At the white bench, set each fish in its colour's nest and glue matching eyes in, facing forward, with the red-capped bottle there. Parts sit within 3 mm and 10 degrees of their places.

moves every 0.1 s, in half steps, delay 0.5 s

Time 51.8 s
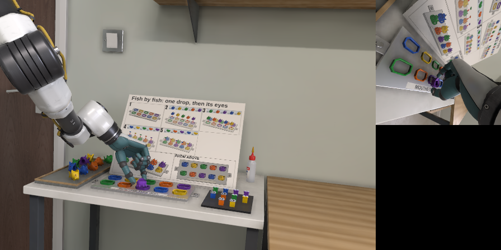C507 R468570494543585471551503586020t515523625i515571626m506543574r490541566l479539560e425493415

Rt500506500i500493500
Rt500505500i501493500
Rt500501499i500497499
Rt500505498i501493498m500500499r500500499l500500499
Rt501510497i502490497m500500497r500500497l501500497
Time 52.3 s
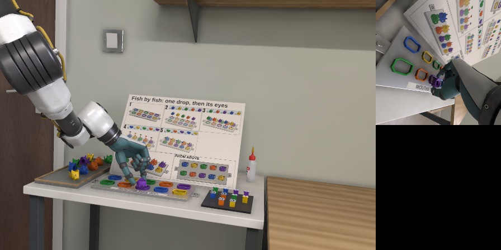C507 R468571493543586471551503586016t515525625i515569626m506543574r490541566l479539560e425493415

Rt501510498i502490498
Rt500501501i500499501m500500501r500500501l500500501
Rt499498502i499501502
Rt499498502i499501502
Rt499503501i500497501
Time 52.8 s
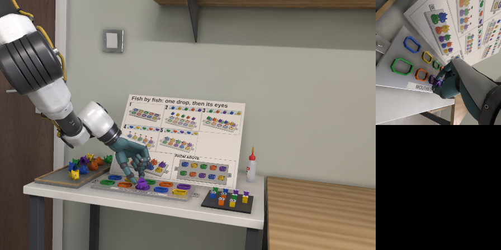C507 R468571493543586471551503586007t515530624i515561625m506543574r490541566l479539560e425493415

Rt500505500i501495500
Rt500506500
Rt500506500
Rt501505498i501494498r500500499
Rt501509496i502489496m500500497r500500497l501500498
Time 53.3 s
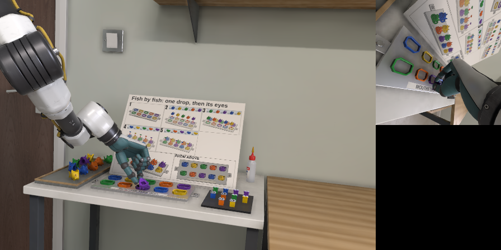C507 R468571493543586471551503586000t515535624i516556626m506543574r490541566l478539560e425493415

Rt501507497i501491497
Rt501509497i501491497m500500497r500500497l501500497
Rt501510497i501490496m500500497r500500497
Rt501511497i502489496m500500497l500500497
Rt501512496i502488496m500500497r500500497
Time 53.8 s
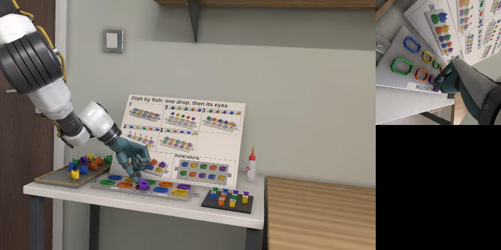C507 R468571493543586471551503586000t515540625i517552626m506543574r490541566l478539560e425493415

Rm500500497r500500497l500501498
Rt501510496i501490496m500500497l501501498
R499492502t501504499i500499500r499501499l500501499
R499484502m500500501r500501501l500500501
R498474504t501500500i499505501m500500503r500500502
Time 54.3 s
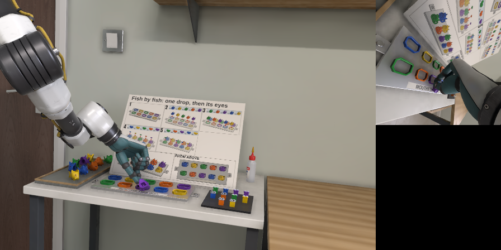C507 R468571493543586471551503586000t515541624i517551625m506544569r490541561l479539556e425493415

R500468504t501490500i499514501m500500506
R503464508t501484500i498522501m500500506r500500502l500500502
R505466509t500485500i498518500m500500505r500500502
R504472510i499511499
R501482507r500500502l500500502
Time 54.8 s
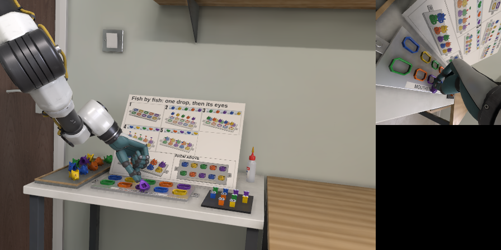C507 R468569493543586471551503586000t514539625i517551625m506543567r490541560l479540554e426492414

R500488504r500500502
hold
Rr500500502l500500501
hold
hold
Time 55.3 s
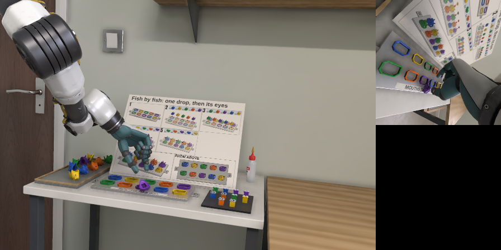C507 R470562495543586471551503586019t515523625i515571626m506543574r490541563l478540556e433485415

Rl501499501
Rr500499501
R497498503
hold
R498498504
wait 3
R499500497502506496500t500499500i500501500
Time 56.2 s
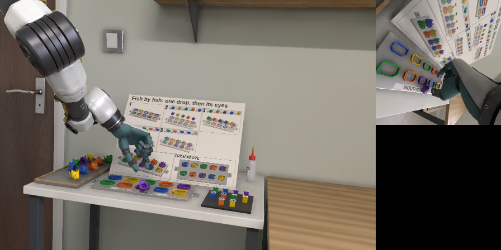C507 R470561495543586471551503586020t515522625i515571626m506543574r490540566l479539559e434483415

R501502494506516492500
R503506488511528483500
R504508484515538476500
R503510482514542471500
R502512481511540468500
R500510485506530475500
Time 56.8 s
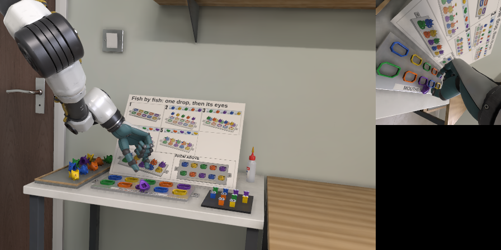C507 R470561495543585471552503585020t515522625i515571626m506543574r490540566l479539559e433485415

R499506491503520482500
R500500496502510490500
hold
hold
hold
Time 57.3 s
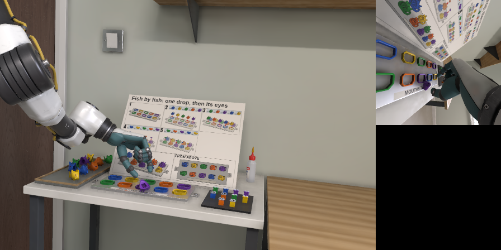C507 R471564490550579466574481564021t515522625i515572626m506543574r490540566l479539559e418500417

R499502502498500499500
R502508501496500498500
R503516499496500498500
R505522498496500498500
R503524497
